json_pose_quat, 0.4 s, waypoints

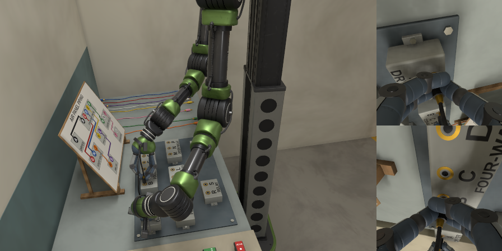R 379 277 71, 7 53 -85, -95 -22 -21, 0, tips 0 -9 143, 12 -4 143, -12 13 147. L 354 462 67, 24 -48 -84, 96 0 27, 0, tips 0 9 144, 12 3 142, -12 -13 147. Base. Camera 168 1103 822, 3 -84 -54, -100 1 -6
{"right": {"position": [0.379, 0.277, 0.071], "rotation": [0.240, -0.770, 0.575, 0.136], "gripper": 0.000, "thumb": [0.000, -0.009, 0.143], "index": [0.012, -0.004, 0.143], "middle": [-0.012, 0.013, 0.147]}, "left": {"position": [0.354, 0.462, 0.067], "rotation": [0.268, 0.701, 0.656, -0.080], "gripper": 0.000, "thumb": [0.000, 0.009, 0.144], "index": [0.012, 0.003, 0.142], "middle": [-0.012, -0.013, 0.147]}, "base": [0.000, 0.000, 0.000]}

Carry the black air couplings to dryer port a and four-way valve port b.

{"right": {"position": [0.380, 0.277, 0.065], "rotation": [0.237, -0.771, 0.576, 0.135], "thumb": [0.000, 0.012, 0.132], "index": [0.012, -0.015, 0.136], "middle": [-0.012, -0.012, 0.135]}, "left": {"position": [0.352, 0.458, 0.063], "rotation": [0.267, 0.702, 0.656, -0.080], "thumb": [0.000, -0.013, 0.133], "index": [0.012, 0.012, 0.137], "middle": [-0.012, 0.014, 0.134]}}
